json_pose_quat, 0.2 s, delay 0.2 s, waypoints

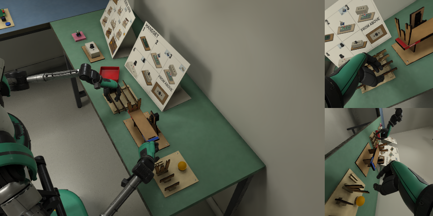R 548 -225 138, 65 10 -76, 3 99 16, 7, tips 15 31 124, 15 63 126, 7 43 74, -10 40 66, -21 39 59. L 540 206 69, -1 -18 -98, -100 1 1, 14, tips 15 -32 125, 23 -61 125, 6 -61 125, -10 -40 66, -22 -39 60. Base. Camera 183 -857 1266, 35 56 -75, 87 -49 4
{"right": {"position": [0.548, -0.225, 0.138], "rotation": [0.343, 0.043, 0.936, 0.067], "gripper": 0.007, "thumb": [0.015, 0.031, 0.124], "index": [0.015, 0.063, 0.126], "middle": [0.007, 0.043, 0.074], "ring": [-0.010, 0.040, 0.066], "little": [-0.021, 0.039, 0.059]}, "left": {"position": [0.540, 0.206, 0.069], "rotation": [0.068, 0.699, -0.709, 0.063], "gripper": 0.014, "thumb": [0.015, -0.032, 0.125], "index": [0.023, -0.061, 0.125], "middle": [0.006, -0.061, 0.125], "ring": [-0.010, -0.040, 0.066], "little": [-0.022, -0.039, 0.060]}, "base": [0.000, 0.000, 0.000]}

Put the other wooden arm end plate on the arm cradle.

{"right": {"position": [0.549, -0.256, 0.129], "rotation": [0.342, 0.044, 0.936, 0.065], "gripper": 0.008, "thumb": [0.015, 0.031, 0.125], "middle": [0.007, 0.043, 0.073], "ring": [-0.010, 0.040, 0.065], "little": [-0.021, 0.039, 0.057]}, "left": {"rotation": [0.063, 0.697, -0.712, 0.060], "index": [0.024, -0.062, 0.125], "middle": [0.006, -0.062, 0.126]}}
